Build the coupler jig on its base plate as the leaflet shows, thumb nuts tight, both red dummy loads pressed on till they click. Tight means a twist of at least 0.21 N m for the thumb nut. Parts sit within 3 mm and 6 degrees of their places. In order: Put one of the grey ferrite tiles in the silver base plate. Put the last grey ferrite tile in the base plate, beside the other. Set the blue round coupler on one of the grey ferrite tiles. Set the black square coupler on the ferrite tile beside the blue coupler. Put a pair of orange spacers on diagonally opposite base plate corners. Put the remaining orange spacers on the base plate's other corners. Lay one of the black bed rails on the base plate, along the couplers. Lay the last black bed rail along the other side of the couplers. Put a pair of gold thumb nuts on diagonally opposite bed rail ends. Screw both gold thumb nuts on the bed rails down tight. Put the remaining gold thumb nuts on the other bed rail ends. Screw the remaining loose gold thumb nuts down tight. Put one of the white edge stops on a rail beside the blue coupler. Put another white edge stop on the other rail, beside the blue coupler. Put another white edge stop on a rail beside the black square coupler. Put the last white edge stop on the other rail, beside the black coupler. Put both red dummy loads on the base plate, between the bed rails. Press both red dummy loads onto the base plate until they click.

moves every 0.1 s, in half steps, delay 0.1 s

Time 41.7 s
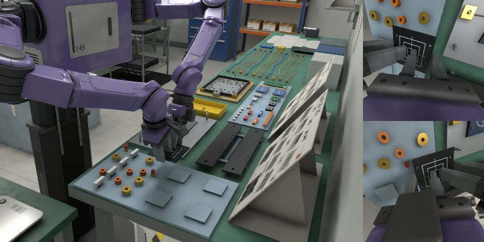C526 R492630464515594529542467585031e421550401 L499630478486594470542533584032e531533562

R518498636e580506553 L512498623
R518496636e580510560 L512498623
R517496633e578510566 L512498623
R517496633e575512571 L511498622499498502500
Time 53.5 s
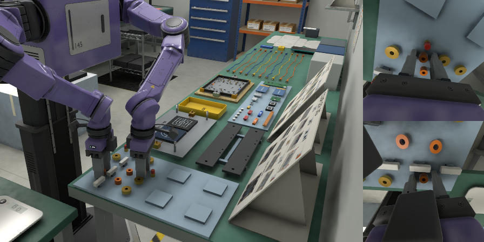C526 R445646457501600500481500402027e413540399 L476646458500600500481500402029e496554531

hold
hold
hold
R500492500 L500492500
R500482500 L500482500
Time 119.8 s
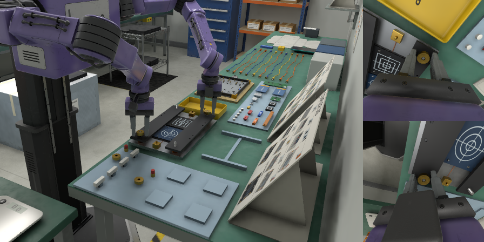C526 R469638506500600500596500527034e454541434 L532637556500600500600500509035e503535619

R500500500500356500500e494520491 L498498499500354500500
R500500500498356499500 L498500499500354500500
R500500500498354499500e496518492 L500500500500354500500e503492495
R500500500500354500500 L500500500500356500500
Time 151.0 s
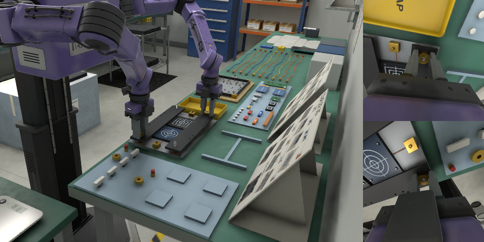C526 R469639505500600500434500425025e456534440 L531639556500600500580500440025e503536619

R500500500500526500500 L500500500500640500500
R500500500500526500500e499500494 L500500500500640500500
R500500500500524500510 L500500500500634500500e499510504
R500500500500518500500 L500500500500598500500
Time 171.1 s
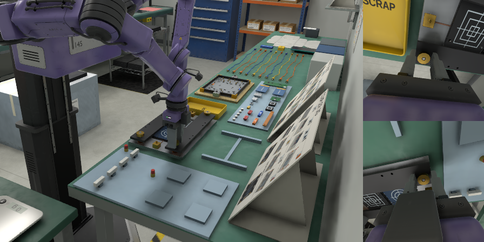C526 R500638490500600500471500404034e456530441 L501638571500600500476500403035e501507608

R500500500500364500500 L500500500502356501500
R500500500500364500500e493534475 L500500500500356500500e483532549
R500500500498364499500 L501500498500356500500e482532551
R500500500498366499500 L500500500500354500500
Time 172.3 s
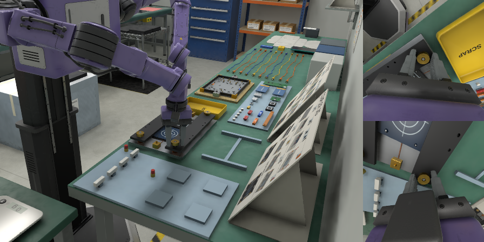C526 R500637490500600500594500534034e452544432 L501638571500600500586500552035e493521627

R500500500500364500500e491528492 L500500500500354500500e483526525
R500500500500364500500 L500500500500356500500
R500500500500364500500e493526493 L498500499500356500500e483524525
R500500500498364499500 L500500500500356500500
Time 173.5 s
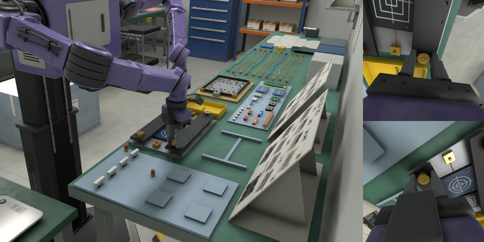C526 R500638490500600500428500569034e449554430 L501638571500600500409500541035e487530635

R500500500500496500478 L500500500500494500477
hold
hold
hold
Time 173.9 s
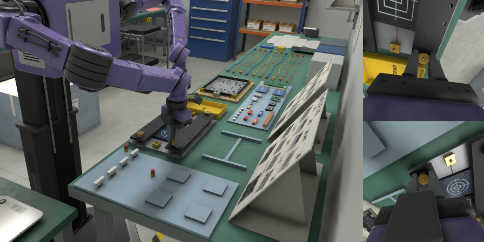C526 R500638490500600500426500568025e449554430 L501638571500600500408500539025e487530635

R500500500500508500500 L500500500500510500500
R500500500500542500500 L500500500500548500500e503498495
R500500500500580500500 L500500500500592500500
R500500500500610500500e505486503 L500500500500624500500e510486490
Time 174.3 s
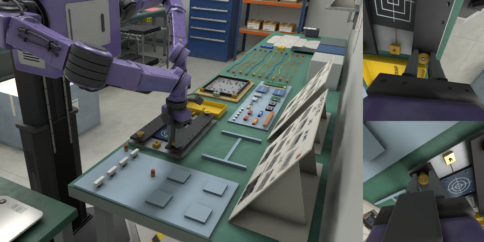C526 R500638490500600500438500579025e450553430 L501638571500600500417500555025e487530635

R500500500500622500500 L500500500500640500500
R500500500500626500500e505486503 L500500500500644500500e512482486
R500500500500626500500 L500500500500646500500
R500500500500628500500e505484503 L500500500500646500500e513480485
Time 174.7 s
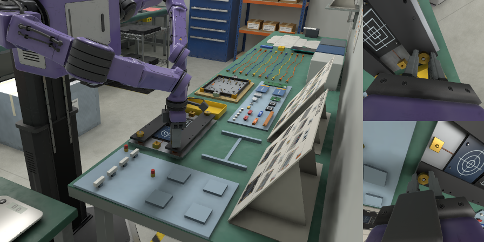C526 R500638490500600500500500600025e451550430 L501638571500600500478500598025e489527632

R500500500500628500500 L500500500500646500500
R500500500500628500500e505482506 L500500500500646500500e514482480
R500500500500628500500 L500500500500646500500
R500500500500628500500e505480506 L500500500500644500500e515478479
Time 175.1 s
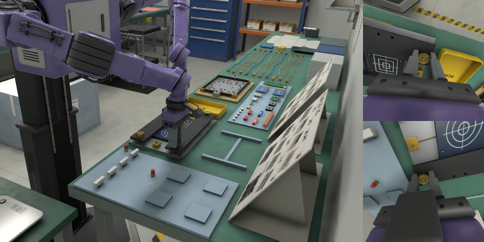C526 R500638490500600500564500577025e452547431 L501638571500600500554500584025e492523629

R500500500500628500500 L500500500500644500500
R500500500500628500500e506480509 L500500500500646500500e515474479
R500500500500628500500 L500500500500646500500
R500500500500628500500e506478509 L500500500500646500500e515476474
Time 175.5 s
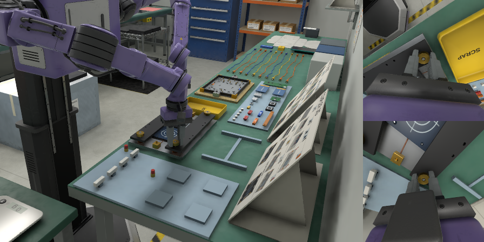C526 R500638490500600500596500527025e452544432 L501638571500600500595500531025e494520626

R500500500500628500500 L500500500500646500500
R500500500500628500500e506478512 L500500500500646500500e515474471
R500500500500628500500 L500500500500646500500
R500500500500628500500e505476513 L500500500500646500500e512480472
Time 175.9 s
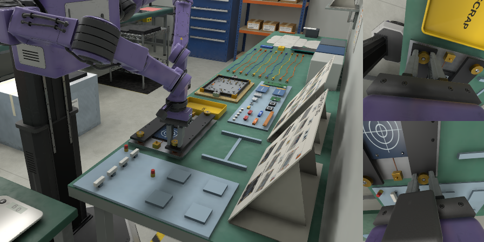C526 R499638490500600500587500451025e454540435 L501638571500600500584500446025e497515620

R500500500500628500500 L500500500500646500500e516472460
R500500500500628500500 L500500500500646500500
R500500500501628498500e506470516 L500500500500646500500
R500500500501628498500 L500500500500644500500
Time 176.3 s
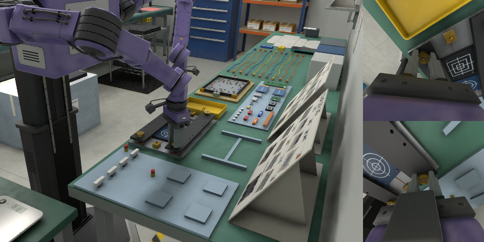C526 R499638490500600500536500407025e455535437 L501638571500600500520500402025e500511613

R500500500500628500500e507472522 L500500500500644500500
R501500498500628500500 L500500500500644500500
R501502498500628500500e506472526 L500500500500646500500e513470431
R501502498500626500500 L500500500500646500500
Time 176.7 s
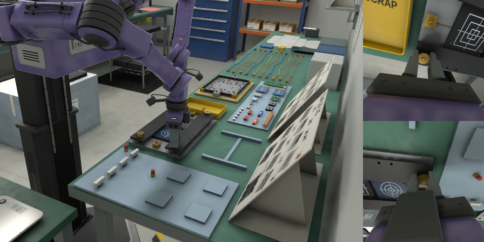C526 R499638490500600500468500405025e456531441 L501638571500600500446500416025e502505603

R501502498500626500500e505470528 L500500500500646500500
R501502498500628500500 L500500500500646500500
R501502498500628500500e504470532 L500500500500646500500
R501502498500628500500 L500500500500644500500
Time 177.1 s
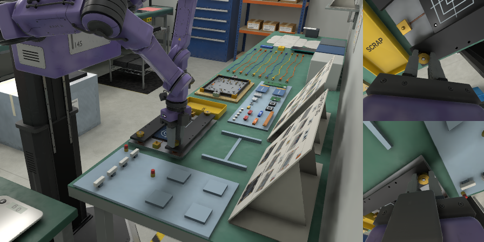C526 R499638490500600500415500448025e457526446 L501638571500600500402500480025e504502590

R501502498500628500500e503470538 L500500500500644500500
R499502497498628499500 L499500502500644500500
R499502497498618499500e502472540 L499500502500636500500
R499502497498586499500 L499500502502598501500
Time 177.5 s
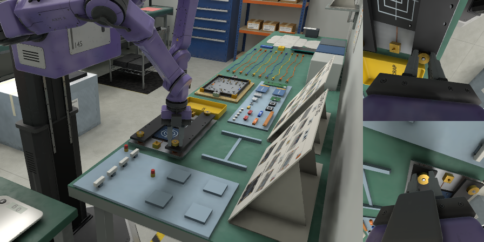C526 R499638490500600500401500514025e458521452 L501638571500600499416500555025e504500580

hold
hold
hold
hold
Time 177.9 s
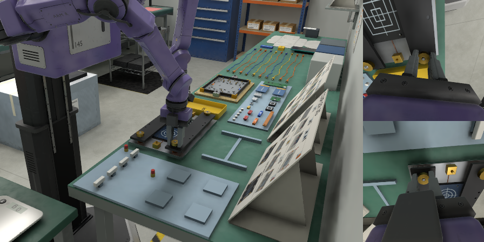C526 R499638490500600500406500534025e458520454 L501638571500600500432500573025e504499578

R500500500500500500500
hold
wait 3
R500500500500500500510 L499500502500500500510
hold
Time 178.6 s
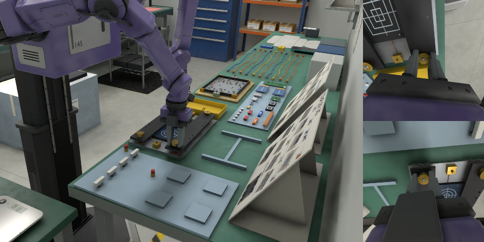C526 R500638490500600500406500535025e458520454 L501638571500600500432500573025e504499578

hold
hold
R498500499500482500500 L501500498500480500500
R499500497500446500500 L501500498500438500500
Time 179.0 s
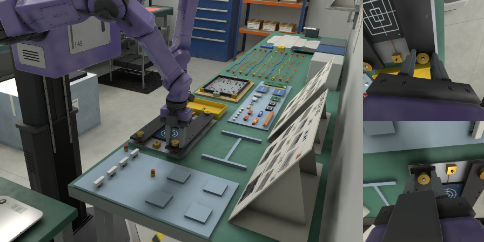C526 R500638490500600500406500535035e458520454 L500638571500600500432500573035e504500579

R499500497500408500500e498520467 L501500498500396500500
R499502497500384500500e498530457 L500500500500370500500
R500502500500376500500 L500500500500360500500
R500500500500374500500e497534459 L500500500502358501500
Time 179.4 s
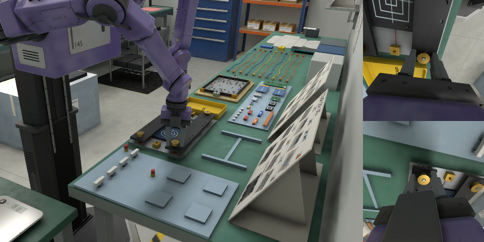C526 R499638490500600500401500489035e457523449 L501638571500600500404500530035e504500585

R500500500498374499500 L500500500502356501500
R500500500500374500500e494536462 L500500500500356500500
R500500500500374500500 L498500499500356500500
R500500500500374500500e494536467 L497500501500356500500e485534596
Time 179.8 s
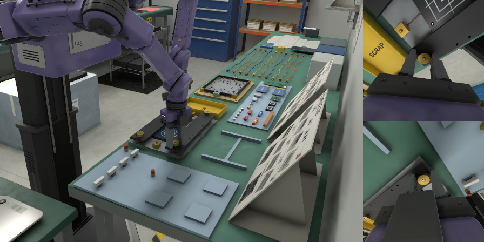C526 R499638490500600500430500429035e457528443 L501638571500600500411500453035e503503597

R500500500500374500500 L498500499500356500500
R500500500500374500500e494534474 L500500500500356500500
R500500500500374500500 L500500500500356500500
R500500500500374500500e493534475 L500500500500356500500e482534558
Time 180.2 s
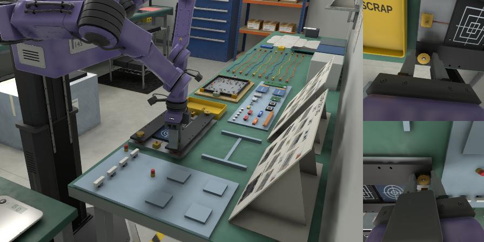C526 R500638490500600500483500402035e456532440 L501638571500600500461500408035e502507607

R500500500500374500500 L500500500500356500500e481532555
R499500502498374499500 L500500500502356501500
R500500500498374499500e493530483 L500500500502356501500e483532546
R500500500498374499500 L500500500502356501500
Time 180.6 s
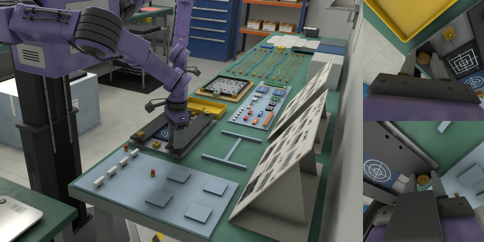C526 R500638490500600500556500417035e454538436 L501638571500600500546500411035e498513617

R500500500500374500500e491530484 L498500499500354500500e480532542
R498500499500374500500 L500500500500354500500
R500500500500372500500e492528487 L498500499500354500500e481530535
R500500500500372500500 L500500500500356500500
